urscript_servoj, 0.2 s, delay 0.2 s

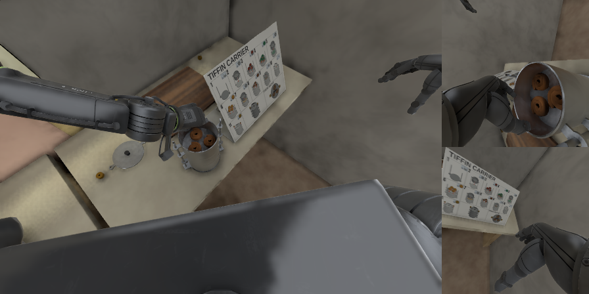R joints -65 63 93 127 90 -81 9, 322 -467 336, 0 0 -100, 100 0 0, 81, tips 13 -11 103, 18 89 104, 3 90 105, -11 90 102, -24 88 86. L joints 107 34 -122 134 33 -45 42, 418 21 194, 45 11 -89, -22 97 0, 35, tips 12 -6 105, 12 -72 105, 5 -37 62, -9 -34 56, -18 -33 50. Torso joints 765. Base. Camera 115 -13 615, 45 -8 -89, -17 -98 0
servoj([-1.1296, 1.0945, 1.6223, 2.2080, 1.5692, -1.4108, 0.1636]) # right
rq_move(0) # right
set_thumb([0.013, -0.011, 0.103]) # right
set_index([0.018, 0.089, 0.104]) # right
set_middle([0.003, 0.090, 0.105]) # right
set_ring([-0.011, 0.090, 0.102]) # right
set_little([-0.024, 0.088, 0.086]) # right
servoj([1.8644, 0.5970, -2.1369, 2.3390, 0.5833, -0.7910, 0.7312]) # left
rq_move(143) # left
set_thumb([0.012, -0.006, 0.105]) # left
set_index([0.012, -0.072, 0.105]) # left
set_middle([0.005, -0.037, 0.062]) # left
set_ring([-0.009, -0.034, 0.056]) # left
set_little([-0.018, -0.033, 0.050]) # left
set_torso([0.765])
set_base([0.000, 0.000, 0.0000])

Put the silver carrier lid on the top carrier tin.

servoj([-1.1294, 1.0941, 1.6230, 2.2091, 1.5694, -1.4114, 0.1642]) # right
servoj([1.9196, 0.6558, -2.1268, 2.3750, 0.6594, -0.8213, 0.7531]) # left
rq_move(189) # left
set_thumb([0.012, -0.018, 0.105]) # left
set_index([0.012, -0.060, 0.105]) # left
set_middle([0.005, -0.037, 0.063]) # left
set_base([0.000, 0.000, 0.0006])
